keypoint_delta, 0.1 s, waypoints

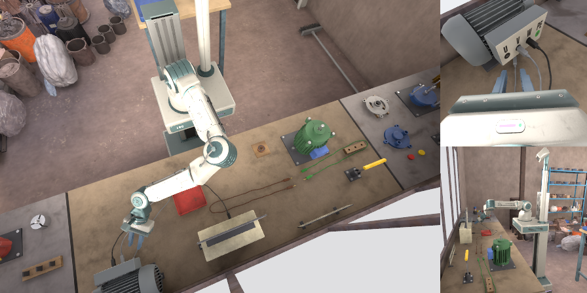R -331 970 -21, -23 62 -75, -96 -1 29, 28. Base. Camera 1044, 2 92 40, 100 -2 0

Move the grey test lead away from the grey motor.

R516516498478500503482500513 B500500500
